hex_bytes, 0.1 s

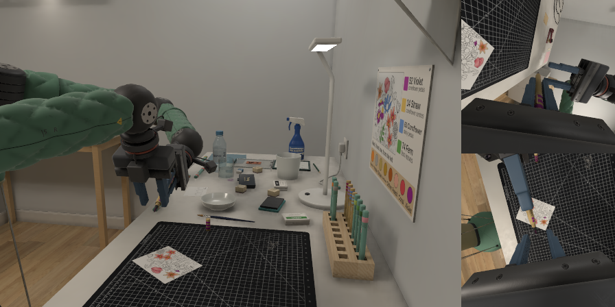R -158 261 712, 7 94 34, 98 -1 -19, 34. L -151 269 783, -15 35 -92, -6 -94 -34, 12. Base. Camera 457, 0 22 97, 100 0 0

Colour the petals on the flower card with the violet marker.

85980087777F8058B3BDB785803736800800800FFF800802803
